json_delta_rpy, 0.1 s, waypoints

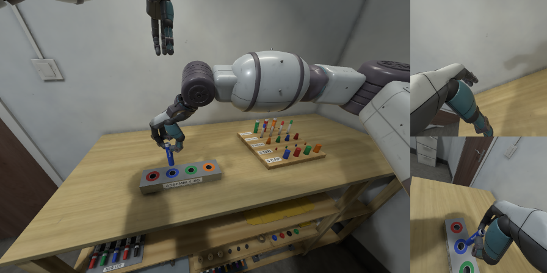R 664 -83 976, -1 0 -100, 81 58 -1, 7, tips 24 37 133, 27 73 136, 9 55 82. L 819 -144 1276, 0 0 -100, -100 0 0, 119, tips 22 14 152, 30 -130 154, 6 -130 154. Base. Camera 257 -37 1261, 78 -35 -52, -41 -91 0

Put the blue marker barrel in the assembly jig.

{"right": {"position": {"x": -1.8, "y": 0.8, "z": -4.0}, "rotation": {"roll": -0.2, "pitch": -0.3, "yaw": -0.5}, "grip": 0.00, "thumb": {"thumb_x": 0.6, "thumb_y": 3.6, "thumb_z": -1.1}, "index": {"index_x": 0.6, "index_y": -2.8, "index_z": -2.0}, "middle": {"middle_x": 0.1, "middle_y": -0.4, "middle_z": 0.7}}, "left": {"position": {"x": 0.0, "y": 0.8, "z": -0.9}}, "base": {"forward": -0.4, "left": 0.3, "turn_left": 0.0}}
